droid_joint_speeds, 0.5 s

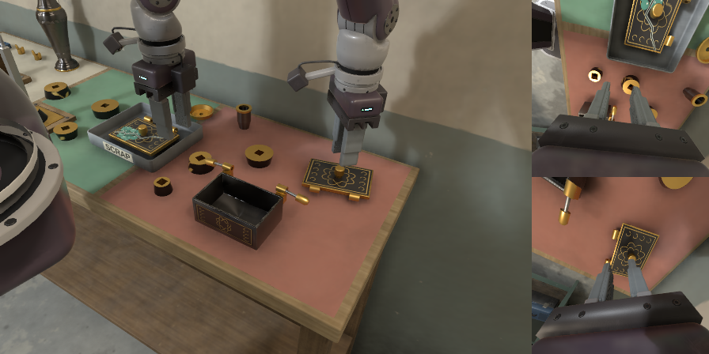R joints -2 61 16 66 -1 36 39, 554 -171 885, 1 -1 -100, 58 81 0, 28. L joints -19 40 26 103 -1 11 -58, 392 74 901, 0 0 -100, 98 21 0, 36. Torso joints 804. Base. Camera 62 -437 1272, 58 52 -63, 68 -73 2

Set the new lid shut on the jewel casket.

[-0.05, 0.26, -0.10, -0.28, 0.02, 0.13, 0.86, 0.45, 0.00, 0.00, 0.00, 0.00, 0.00, 0.00, 0.00, 0.62, 0.000, 0.000, 0.000, 0.000]
